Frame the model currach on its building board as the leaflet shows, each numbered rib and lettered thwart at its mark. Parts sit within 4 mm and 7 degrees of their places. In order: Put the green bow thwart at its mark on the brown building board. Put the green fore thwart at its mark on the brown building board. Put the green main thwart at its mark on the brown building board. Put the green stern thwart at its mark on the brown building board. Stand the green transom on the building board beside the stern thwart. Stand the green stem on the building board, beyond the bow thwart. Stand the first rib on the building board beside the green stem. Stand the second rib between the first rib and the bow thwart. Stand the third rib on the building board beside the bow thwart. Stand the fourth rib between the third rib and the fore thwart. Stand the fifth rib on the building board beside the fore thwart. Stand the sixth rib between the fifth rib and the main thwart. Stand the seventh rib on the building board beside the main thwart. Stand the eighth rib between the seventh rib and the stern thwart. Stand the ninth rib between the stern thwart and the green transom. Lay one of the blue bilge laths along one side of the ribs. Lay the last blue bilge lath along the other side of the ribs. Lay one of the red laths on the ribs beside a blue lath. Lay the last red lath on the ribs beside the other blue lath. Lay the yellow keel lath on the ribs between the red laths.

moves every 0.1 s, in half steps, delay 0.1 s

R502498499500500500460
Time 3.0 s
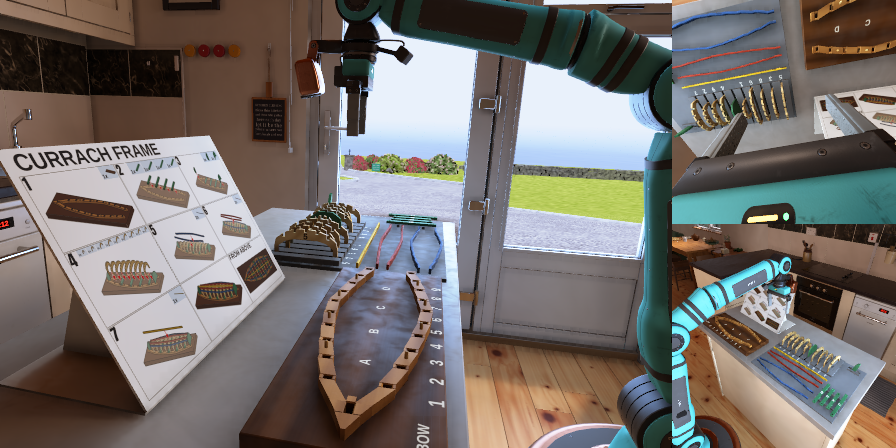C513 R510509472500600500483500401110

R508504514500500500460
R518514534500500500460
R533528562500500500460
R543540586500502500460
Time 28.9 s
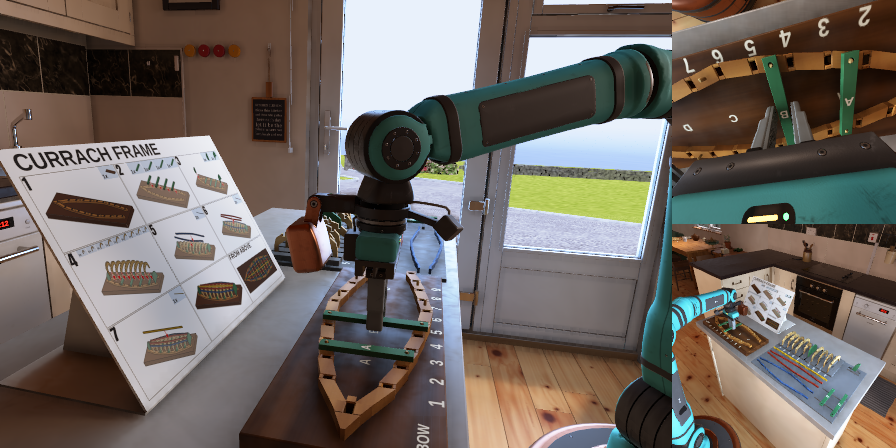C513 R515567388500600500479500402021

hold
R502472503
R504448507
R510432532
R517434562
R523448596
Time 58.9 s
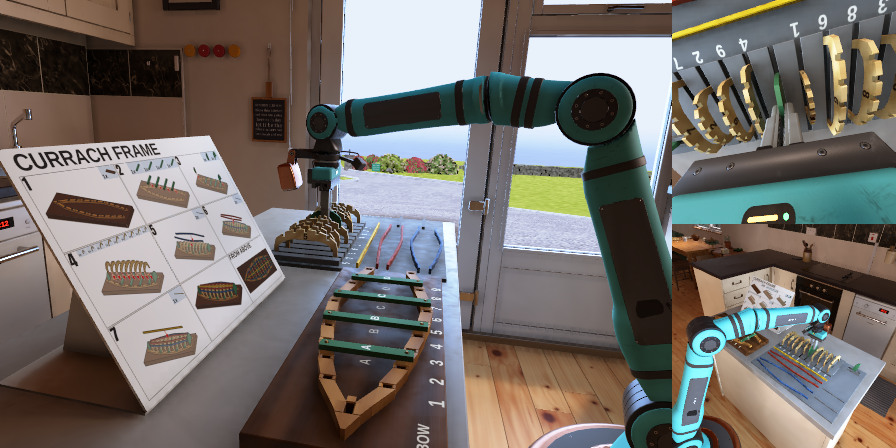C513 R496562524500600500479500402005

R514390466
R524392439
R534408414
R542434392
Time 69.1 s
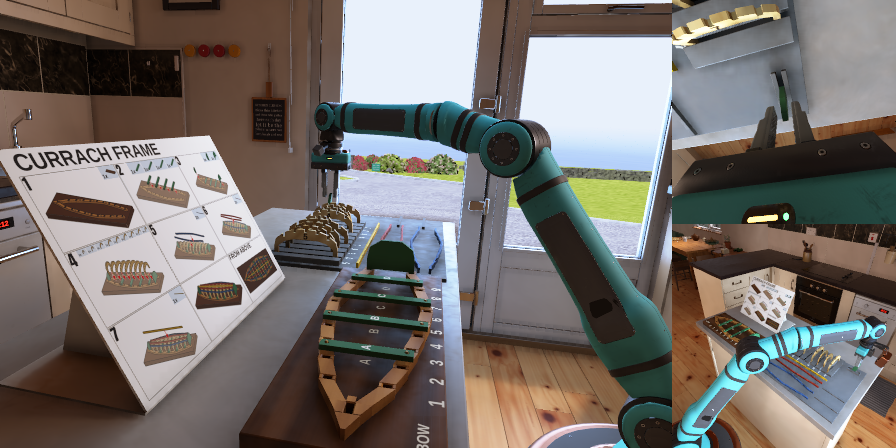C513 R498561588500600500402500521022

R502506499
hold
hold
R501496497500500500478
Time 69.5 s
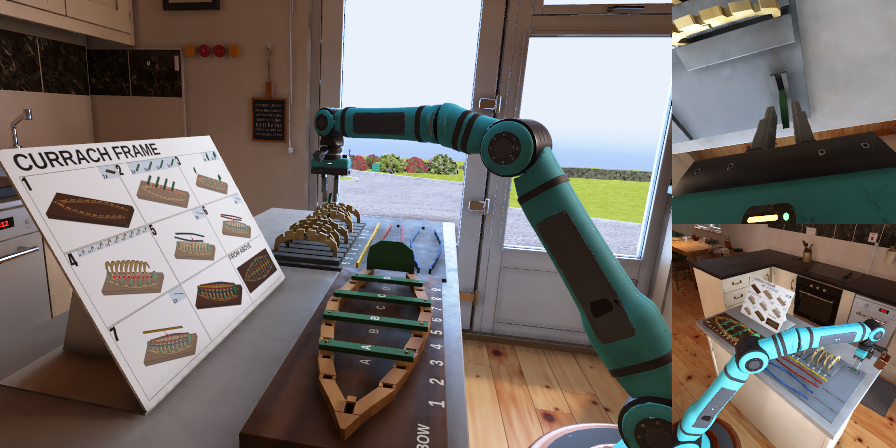C513 R498564588500600500402500521022

hold
hold
hold
hold
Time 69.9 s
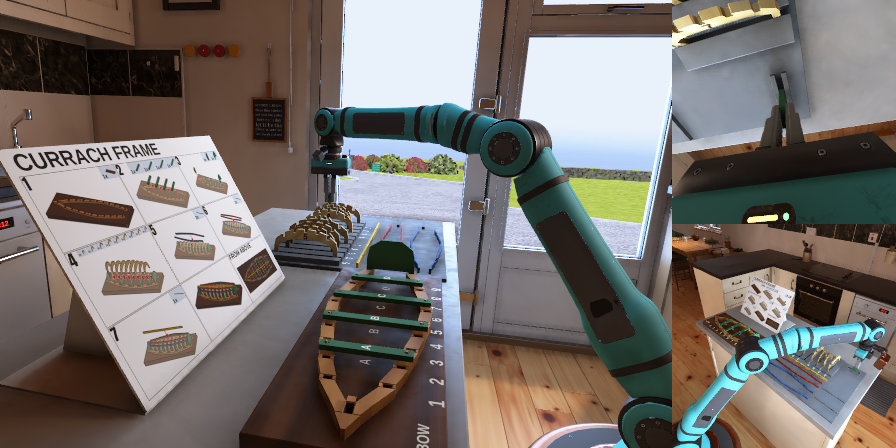C513 R498564588500600500402500521007

hold
R503472498
R503442493
R503412477
R504398456
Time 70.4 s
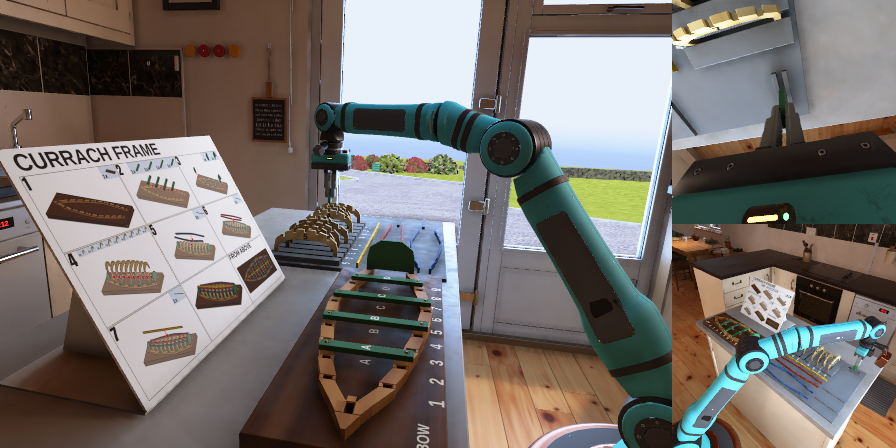C513 R498558588500600500402500521007

R504406422
R506422398
R506444379
R507460372
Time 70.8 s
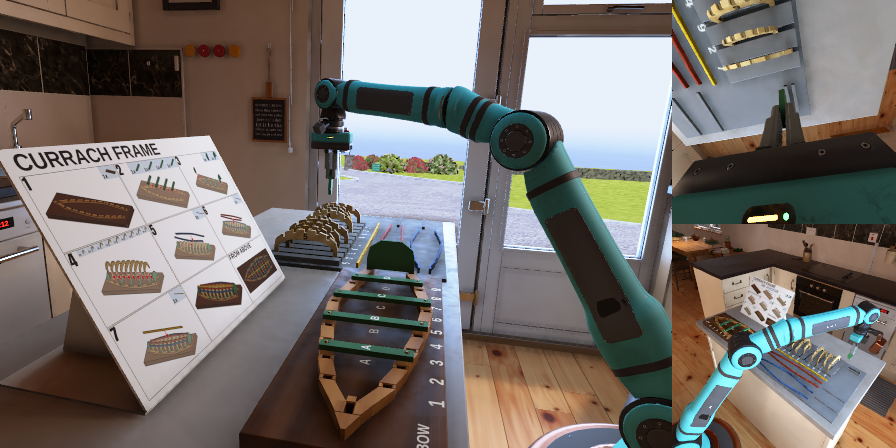C513 R498543575500600500402500521007

R508472367
R507480365
R507488365
R507492365
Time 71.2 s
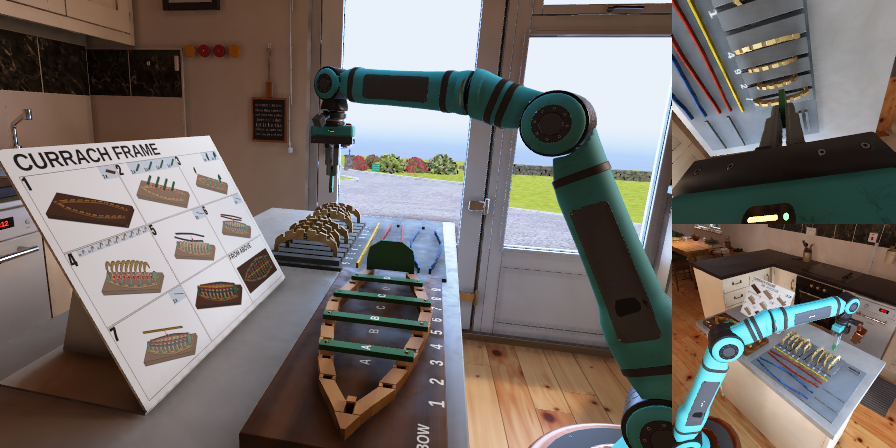C513 R499539552500600500402500521007

R507496365
R509498364
R509500364
R509502364
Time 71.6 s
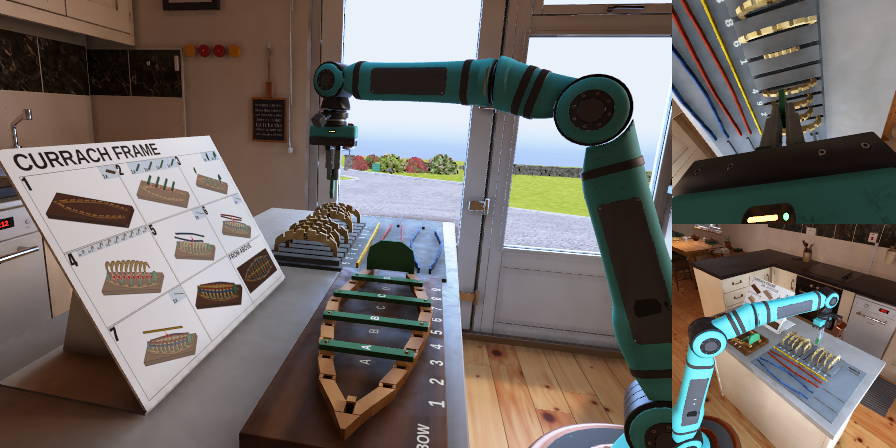C513 R500539528500600500402500521007

R506502363
R506502363
R507502365
R507502365
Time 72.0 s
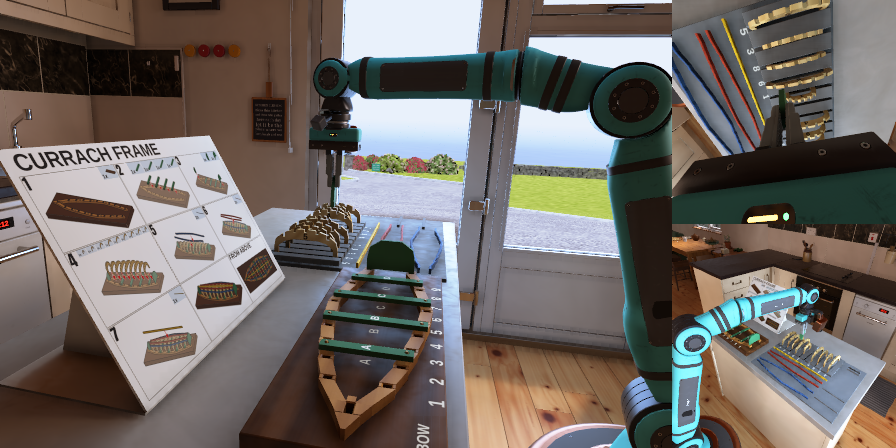C513 R501540504500600501402500521007

R507504365
R507502365
R507502365
R507502365
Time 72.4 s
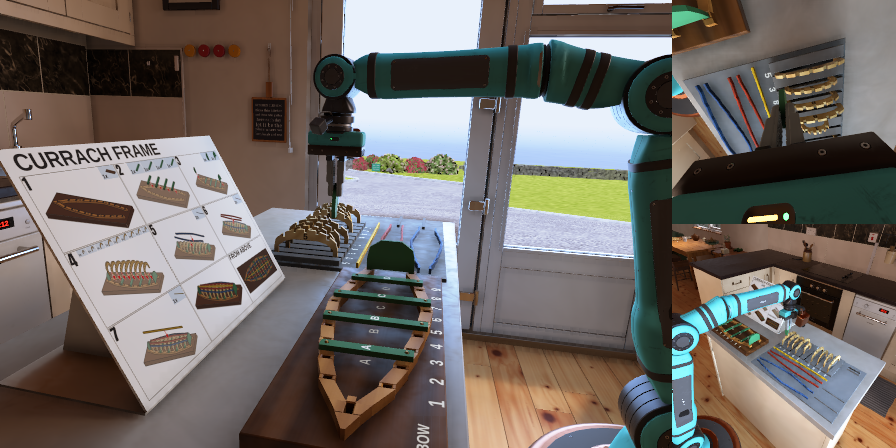C513 R501541481500600501402500521007

R507504365
R507504365
R507502365
R505504366
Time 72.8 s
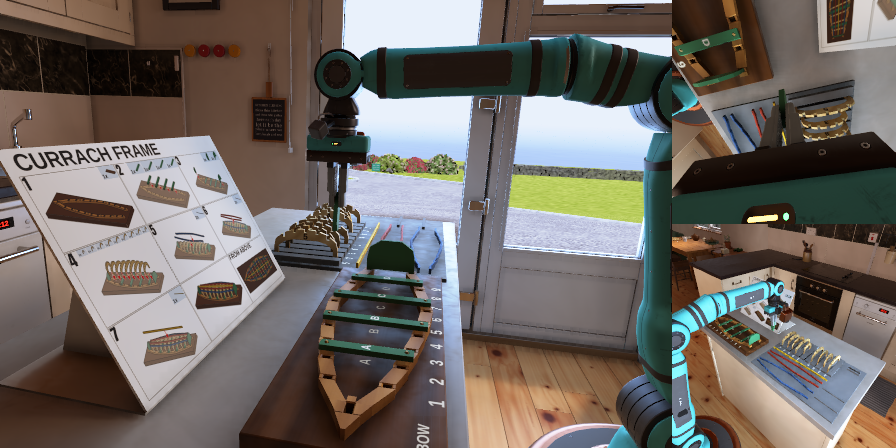C513 R502542457500600501402500521007

R505502366
R507502365
R507502365
R507504365
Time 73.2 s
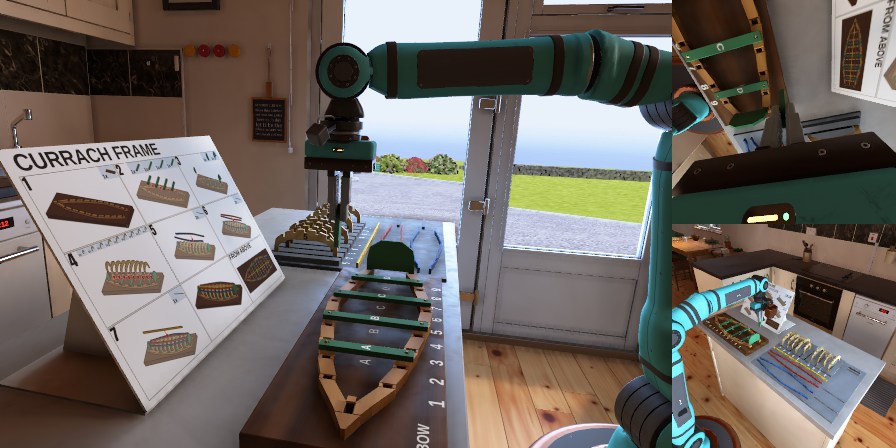C513 R503543433500600501402500521007

R506504368
R506504368
R505504366
R507504365
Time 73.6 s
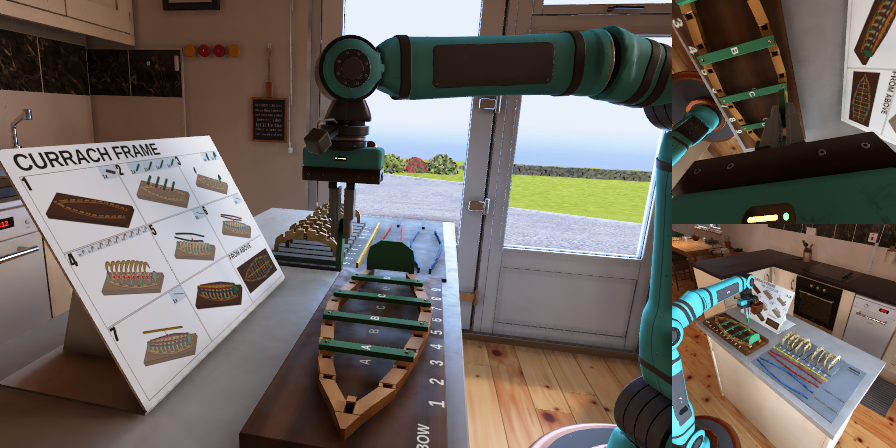C513 R503544410500600501402500521007

R507504365
R506504368
R506506368
R506508368
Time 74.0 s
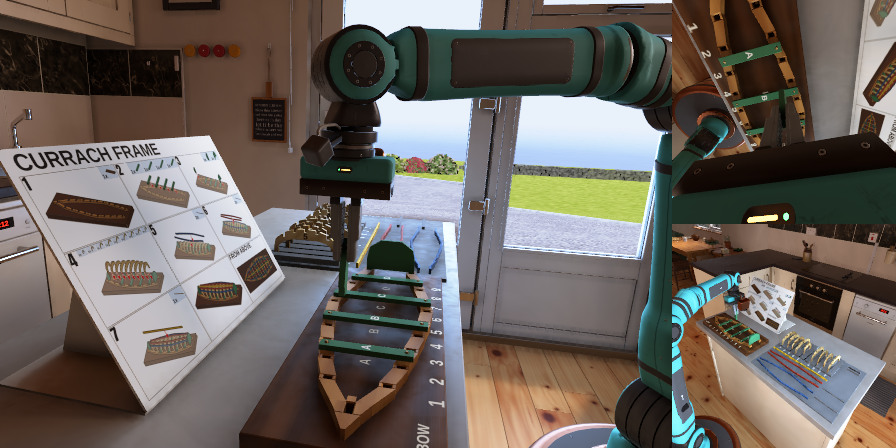C513 R504545386500600501402500521007

R506510368
R506512368
R505516373
R505520380
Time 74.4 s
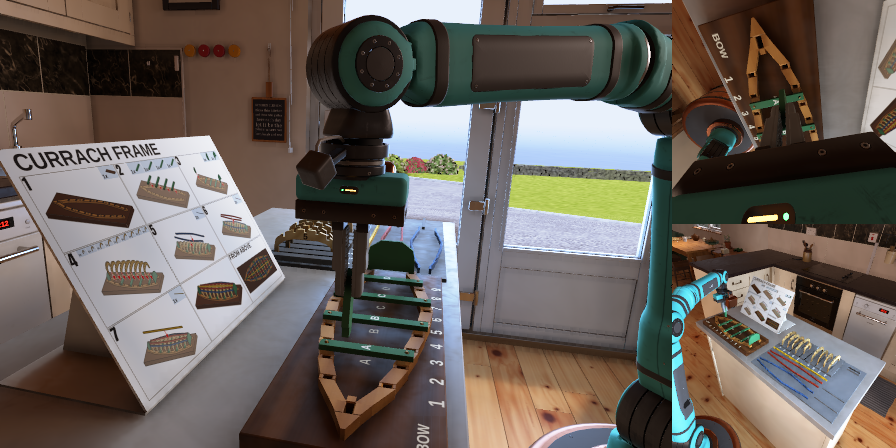C513 R505548362500600501402500521007

R504524402
R502524426
R502520457
R502516480
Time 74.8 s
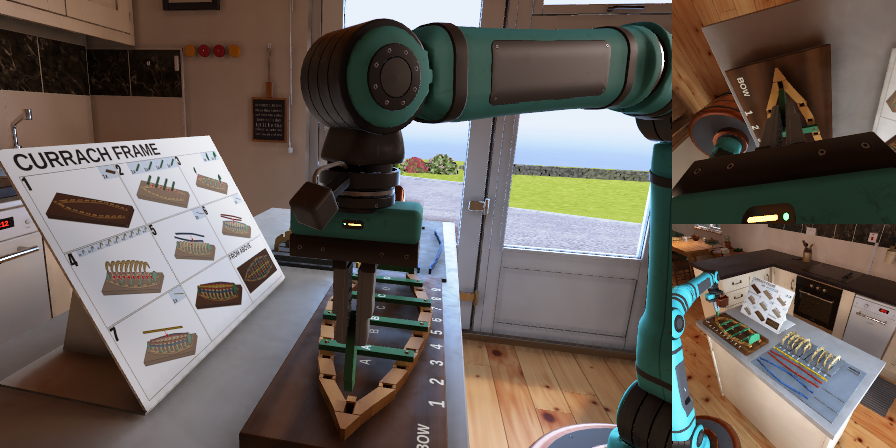C513 R505552346500600500402500521007

hold
hold
hold
hold
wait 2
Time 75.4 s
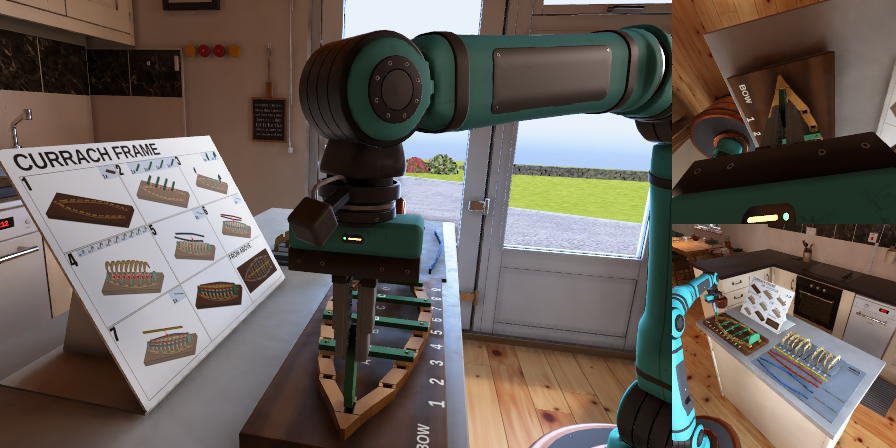C513 R505554344500600500402500521007

R502496503
hold
hold
R502498503
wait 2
R504500502
R503502501
R503506501
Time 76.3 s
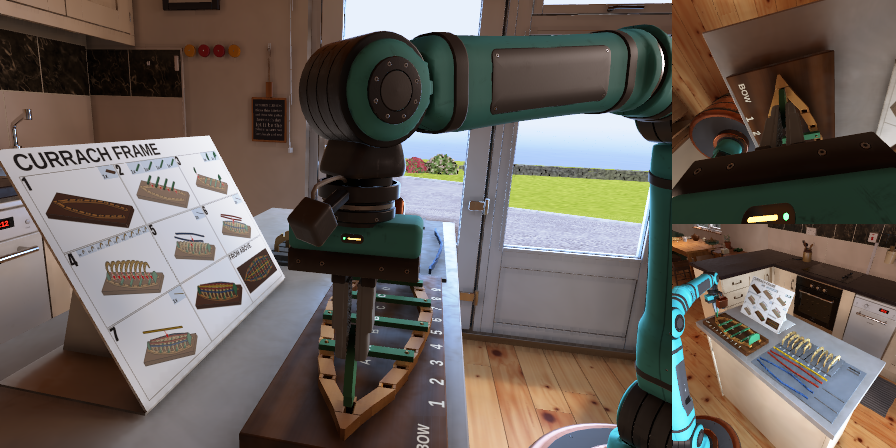C513 R505554345500600500402500521007

R503508501
R502510503
R502512503
R501512502
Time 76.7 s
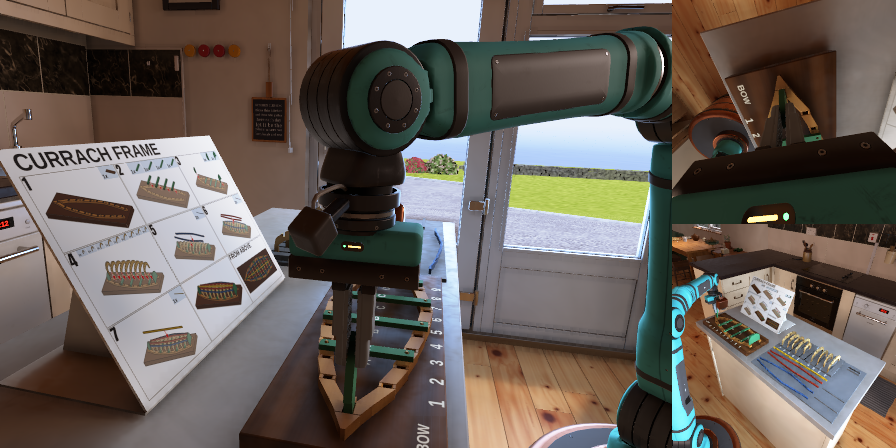C513 R505556344500600500402500521007

R503514501
hold
R503502501
hold
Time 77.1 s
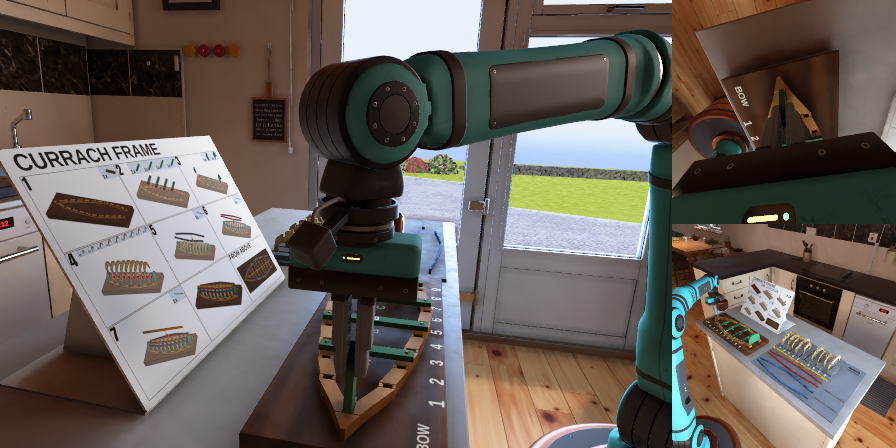C513 R505558345500600500402500521007

hold
R503498501500500500510
R503498501500500500508
R502496503
R502496503
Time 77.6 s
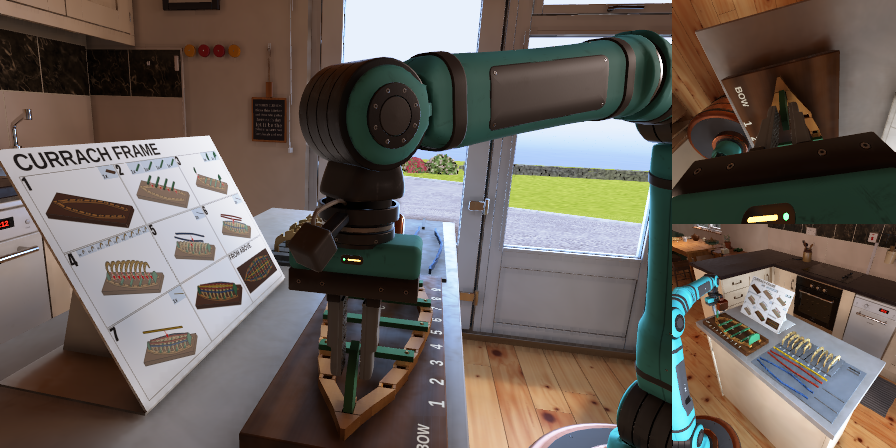C513 R505559344500600500402500521015

hold
hold
hold
R503470501
R503442501
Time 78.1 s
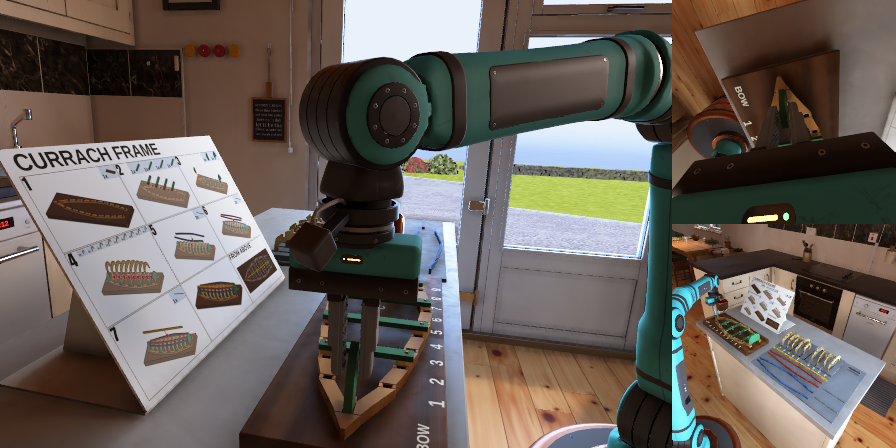C513 R505559345500600500402500521015

R503420505
R502418515498496501506
R499432545500488500500
R497448579500480500500
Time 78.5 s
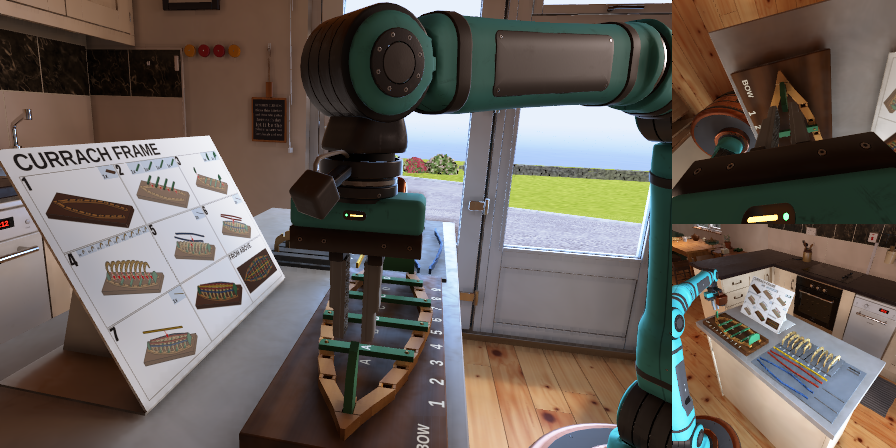C513 R505548345500600500402500521021

R492468610500472500500
R492482626500468500500
R493492635500466500500
R494498637501464502500
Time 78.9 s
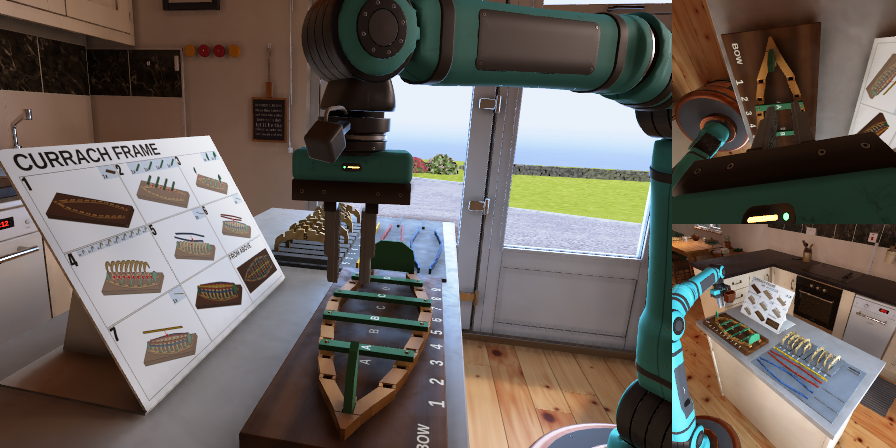C513 R504541362500600500400500506021

R492500638501464502500
R492502638501464502500
R491504639500464500500
R492506638500464500500
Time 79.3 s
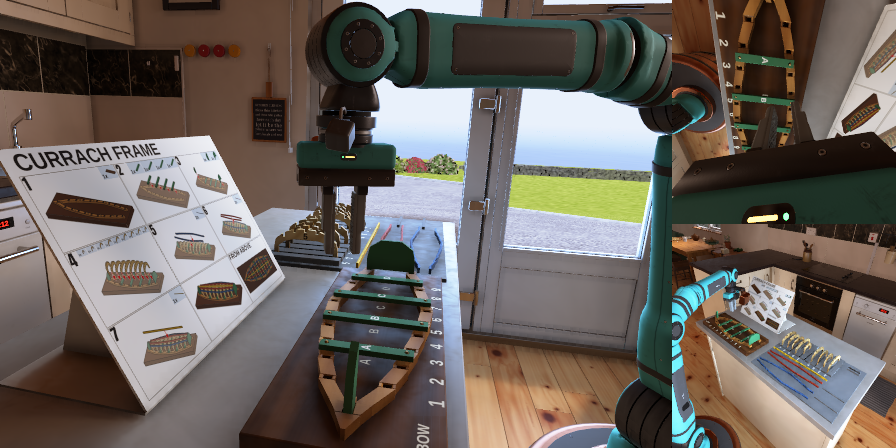C513 R503541385500600499401500484021

R492506638501464502500
R492506638503464501500
R491506639503464501500
R491506639503464501500
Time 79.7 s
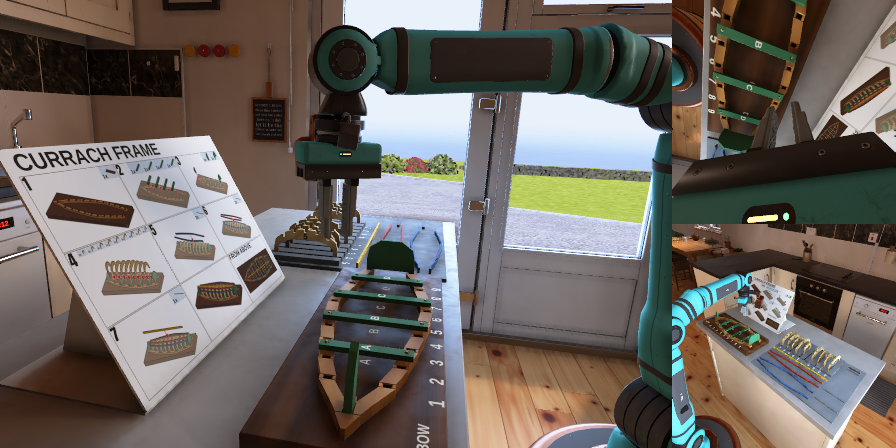C513 R501542409500600499407500462021

R491506639501466502500
R492506638501466502500
R491508639501464502500
R491508639503464501500
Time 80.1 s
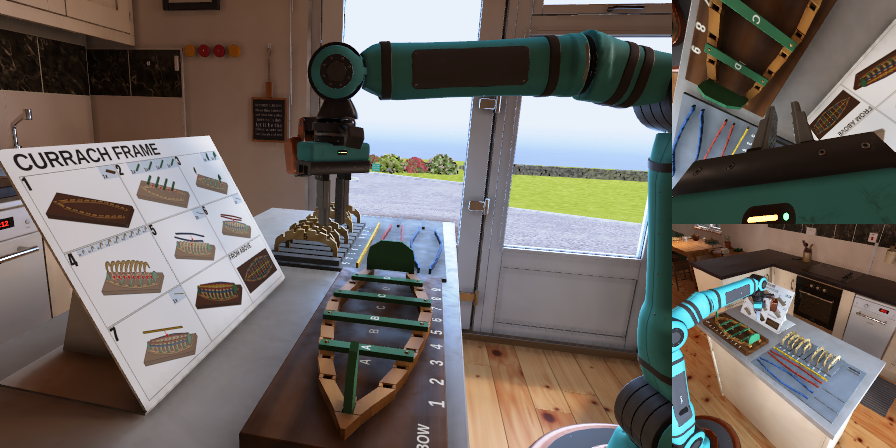C513 R500544434500600499417500444021

R491508639503464501500
R491508636503464501500
R491510636500464500500
R491510636500464500500
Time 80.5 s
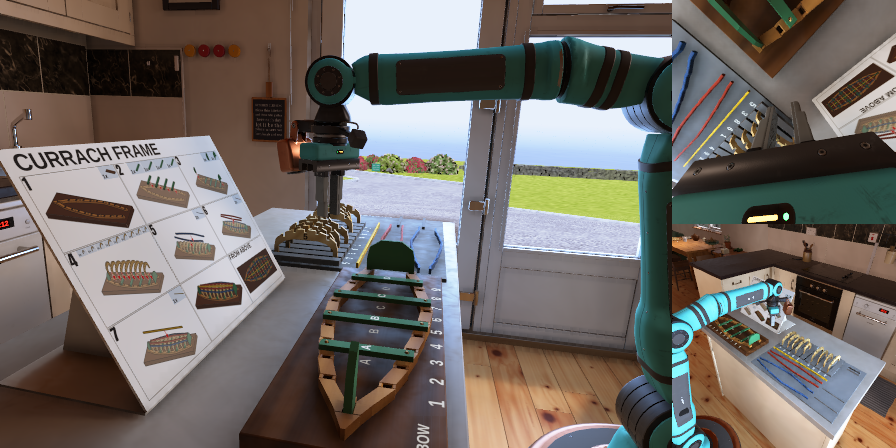C513 R498545458500600500432500427021

R491512639500464500500
R491512636503464501500
R491514636503464501500
R492516633503466501500
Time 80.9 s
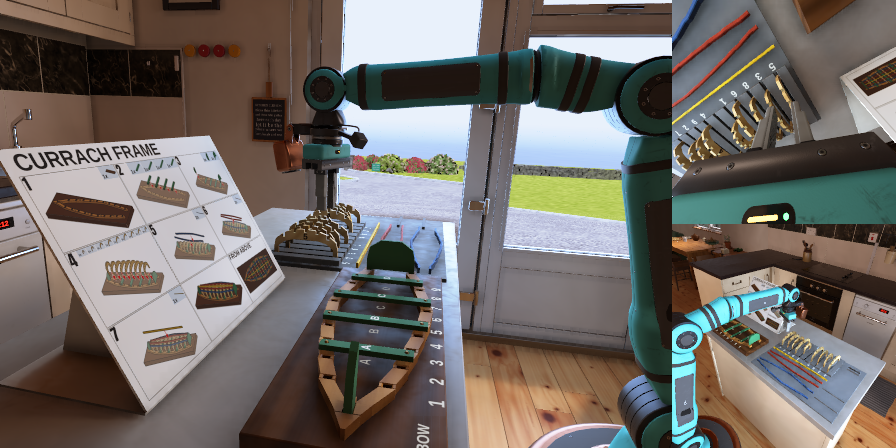C513 R496548482500600499450499413021

R491518632501466502500
R492522622501468502500
R494524602501474502500
R496526578502480499500
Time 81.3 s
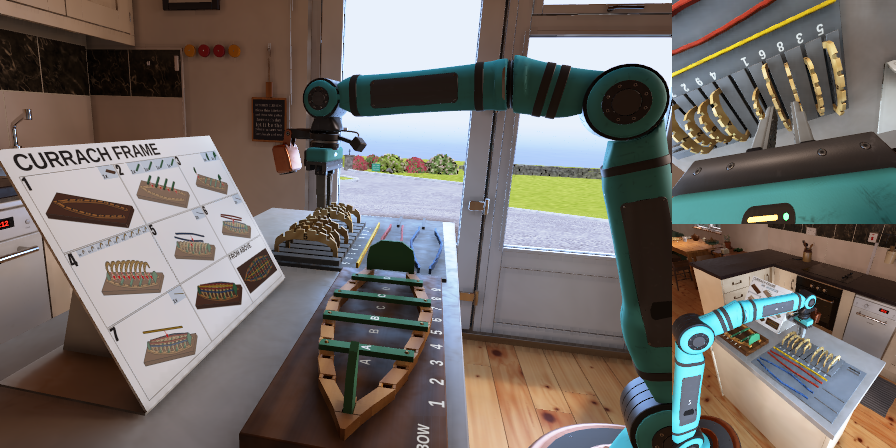C513 R495551505500600499469499405021

R499520548502488499500
R500514523
hold
R502500499501498502500
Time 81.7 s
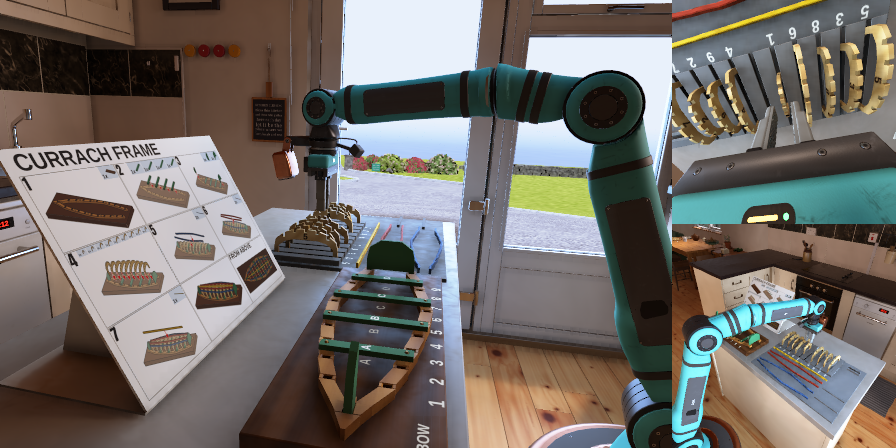C513 R494555516500600499478500402021

hold
hold
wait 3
R501496495
hold
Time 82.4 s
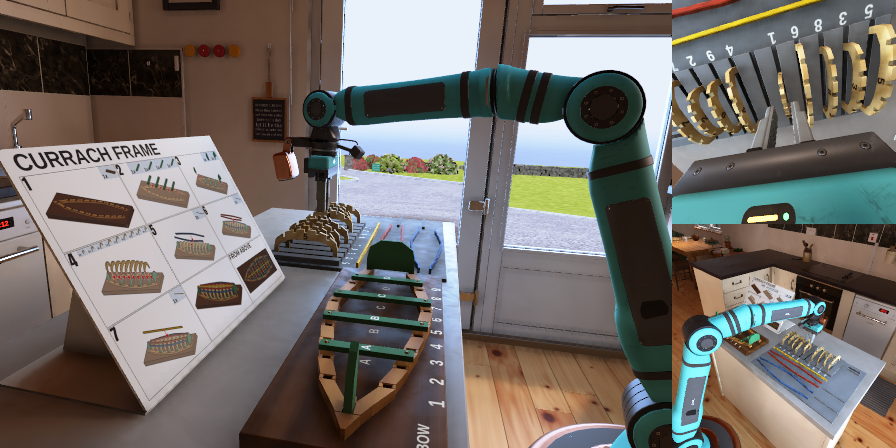C513 R494556516500600500479500402021

hold
hold
hold
R501514497
R501528497
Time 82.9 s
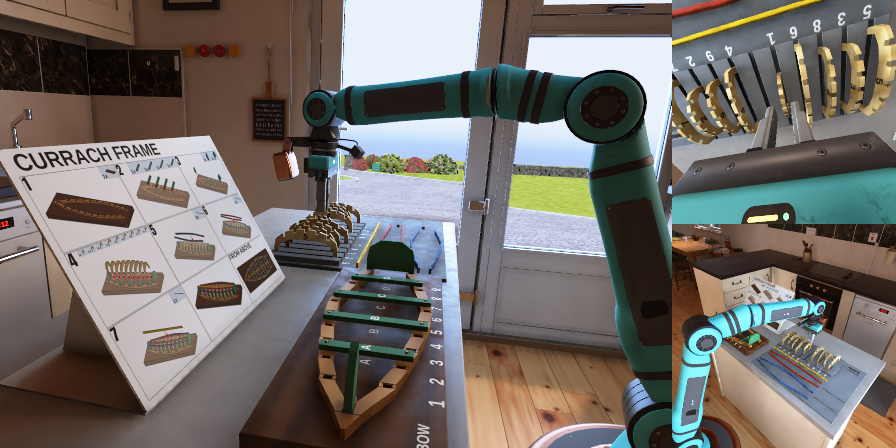C513 R494556516500600500479500402021

R501538497
R503536498
R503526498
hold
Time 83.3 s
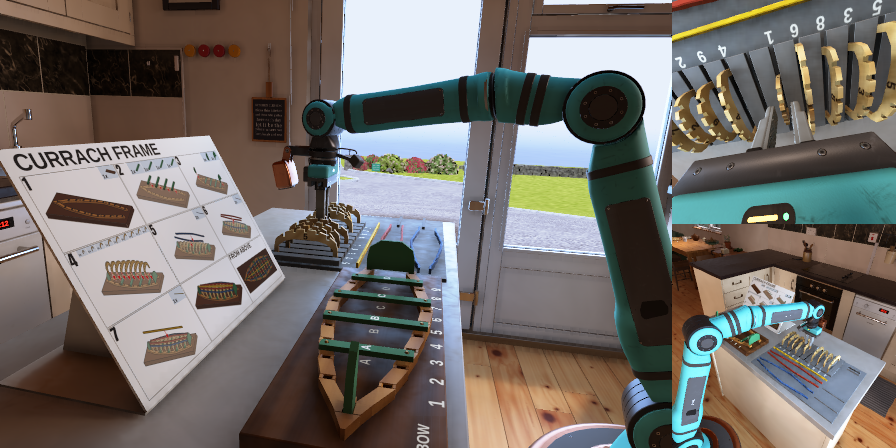C513 R494562516500600500479500402021

R502504499
hold
R501498497500500500479
hold
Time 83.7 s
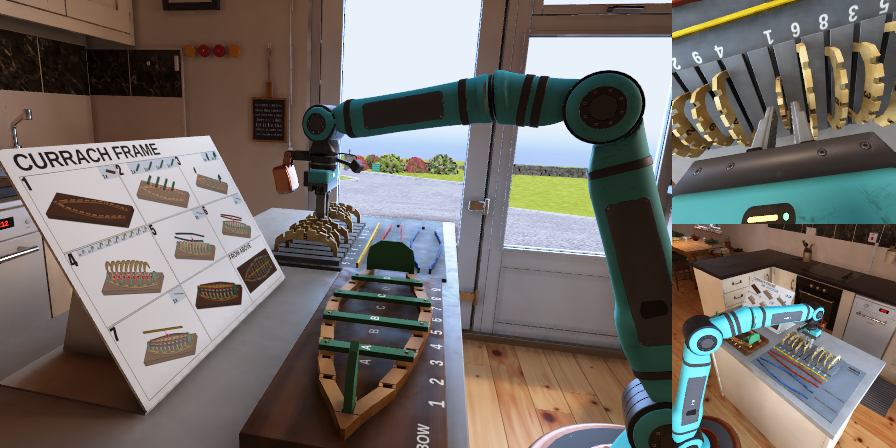C513 R494564516500600500479500402021

hold
hold
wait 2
R503472498
R502444496
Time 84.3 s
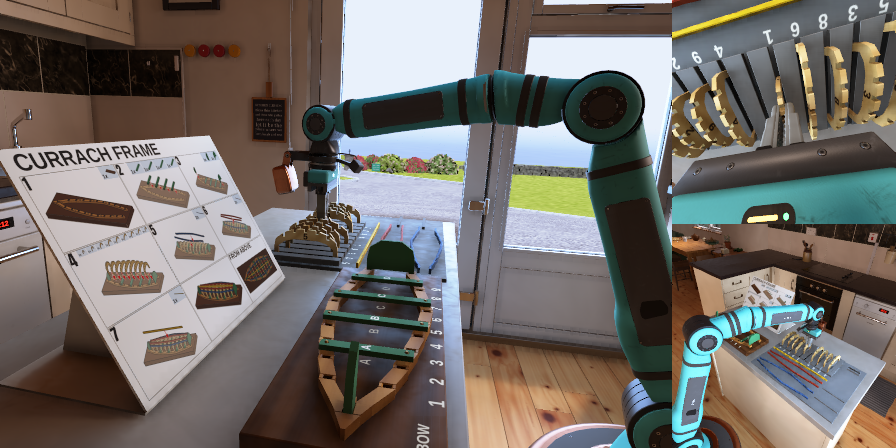C513 R494564516500600500479500402006

R504410491
R502394480
R506394452
R508406425
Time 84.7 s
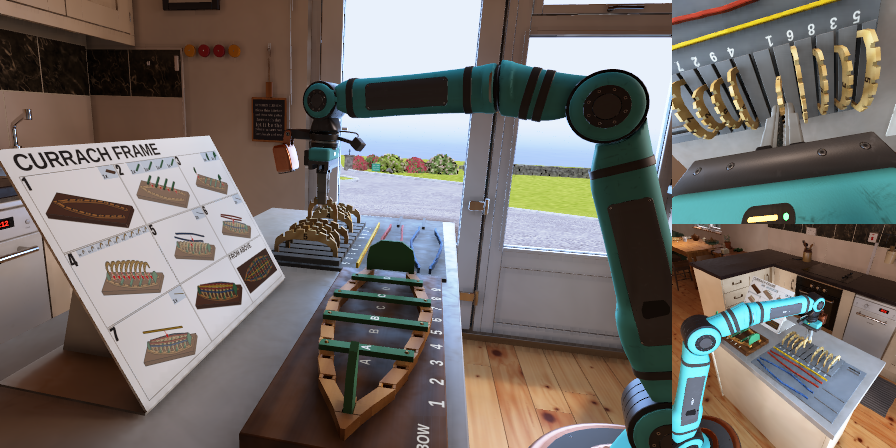C513 R494549514499600500479500402006

R510430398
R513450382
R514472372
R514486370
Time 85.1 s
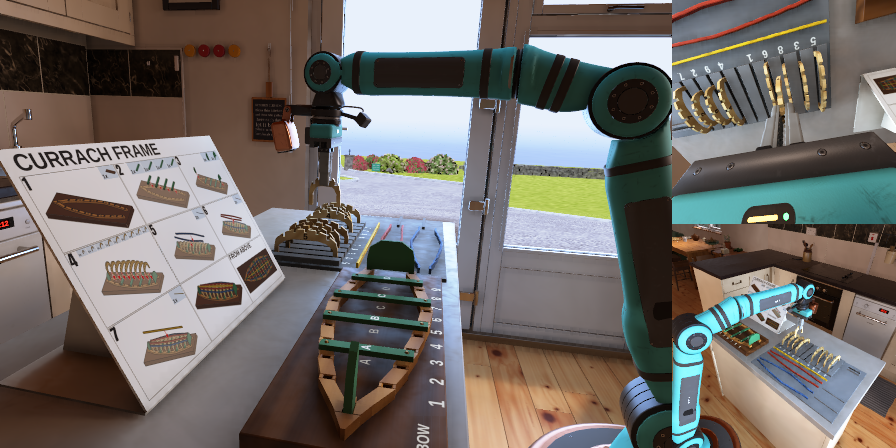C513 R496537496500600500479500402006

R513496368
R512502369
R514506370
R513508371
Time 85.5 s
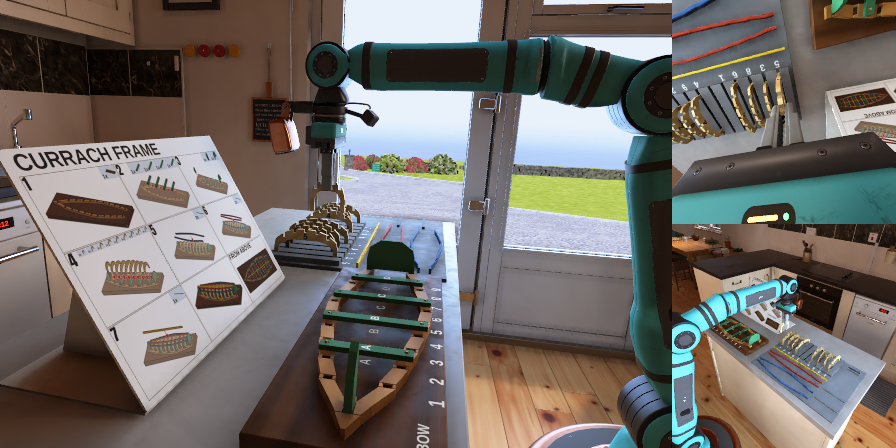C513 R497537473500600500479500402006

R514508370
R513508371
R514508370
R514508370
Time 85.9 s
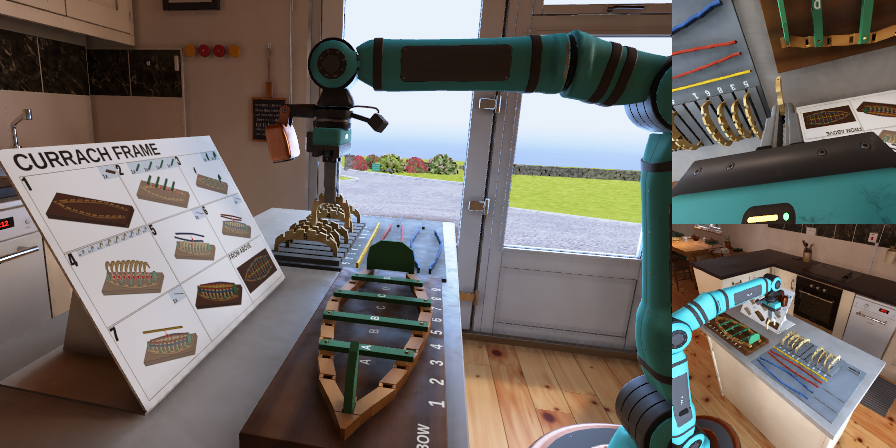C513 R499539450500600500479500402006

R513510371
R513510371
R514510372
R514510372
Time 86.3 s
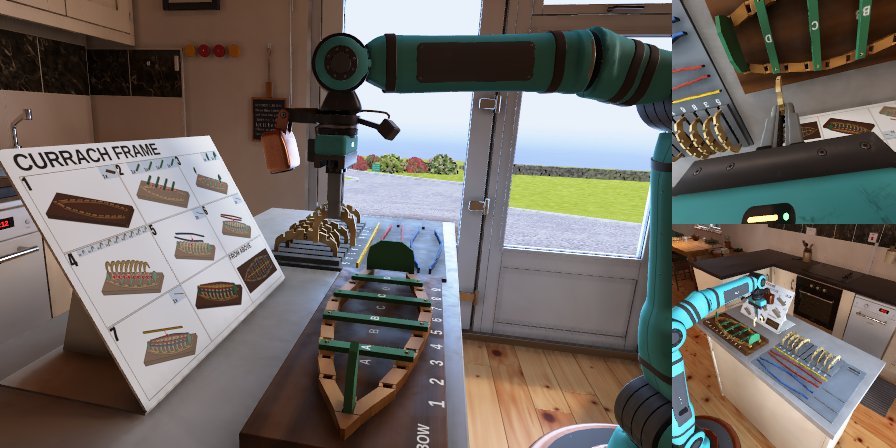C513 R501541428500600500479500402006

R514508372
R513510371
R513512371
R514512372
